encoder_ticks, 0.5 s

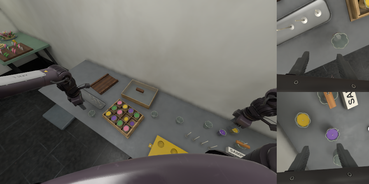R joints 78 105 -103 91 -65 3 45, 263 -607 968, 0 1 -100, -53 85 1, 58. L joints 98 42 -126 78 -61 12 -124, 545 310 970, 0 0 -100, -95 -31 0, 58. Torso joints 863. Base. Head -9 52. Camera 130 -13 1567, 61 -9 -79, -15 -99 0
2930,3239,881,3086,1306,2084,2559,58,3163,2522,612,2934,1358,2187,633,58,863,0,0,2048,1948,2635

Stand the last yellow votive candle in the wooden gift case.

2883,3190,847,2894,1369,2173,2473,58,3163,2523,612,2933,1358,2188,632,58,863,0,0,2048,1949,2635
